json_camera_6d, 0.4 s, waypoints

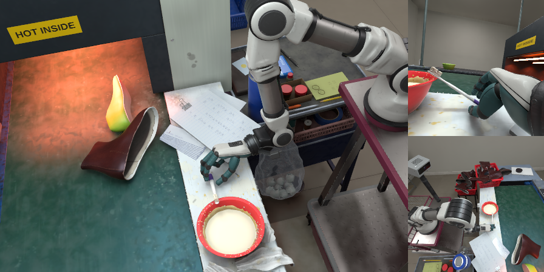R 27 125 1323, -46 85 26, -88 -39 -28, 25, tips 15 27 124, 24 67 125, 6 67 125, -10 40 66. Camera 1128, -6 -63 -77
{"arm": {"position": [0.027, 0.125, 1.323], "rotation": [0.137, 0.353, -0.925, -0.879, -0.388, -0.279], "gripper": 0.025, "thumb": [0.015, 0.027, 0.124], "index": [0.024, 0.067, 0.125], "middle": [0.006, 0.067, 0.125], "ring": [-0.010, 0.040, 0.066]}}

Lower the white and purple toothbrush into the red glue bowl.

{"arm": {"position": [0.026, 0.125, 1.322], "rotation": [0.137, 0.353, -0.925, -0.879, -0.388, -0.279], "gripper": 0.021, "thumb": [0.015, 0.031, 0.124], "index": [0.024, 0.063, 0.125], "middle": [0.006, 0.063, 0.125], "ring": [-0.010, 0.040, 0.066]}}
